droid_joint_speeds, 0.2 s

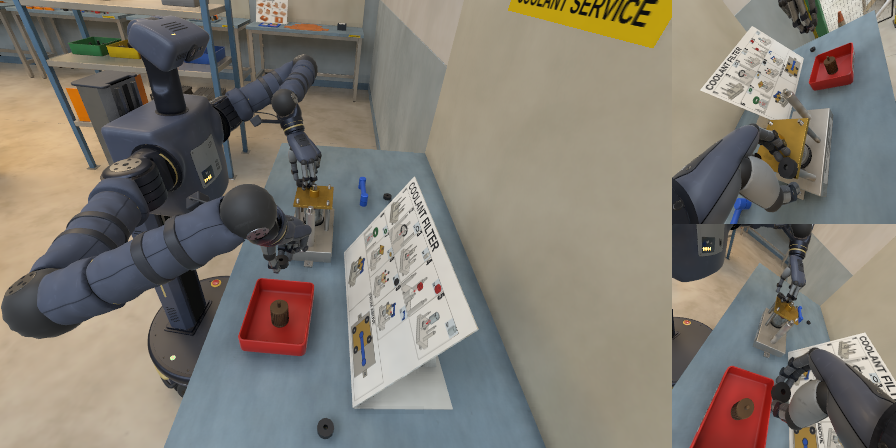R joints 96 77 -70 100 126 -91 -48, 427 -336 1043, 0 0 -100, 18 98 0, 22, tips 15 29 124, 23 65 125, 6 66 125, -10 43 56, -22 42 51. L joints 118 41 -95 134 84 -62 56, 381 37 998, 0 0 -100, -73 68 1, 38, tips 15 -20 124, 24 -74 125, 7 -73 125, -10 -41 63, -22 -39 56. Torso joints 591. Base. Camera 571 -768 1497, -7 78 -62, 99 14 6

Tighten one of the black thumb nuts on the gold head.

[0.00, 0.01, 0.00, 0.02, 0.00, 0.00, 0.01, 0.93, 0.000, 0.000, 0.000, 0.000, 0.000, 0.000, 0.000, 0.000, 0.000, 0.000, 0.000, 0.000, 0.000, 0.000, 0.000, 0.31, -0.62, -0.07, 0.11, -0.29, -1.00, 2.33, 0.60, 0.000, 0.000, 0.000, 0.000, 0.000, 0.000, 0.000, 0.000, 0.000, 0.001, -0.001, 0.005, 0.004, 0.001, 0.007, 0.000, 0.000, 0.000, 0.00]
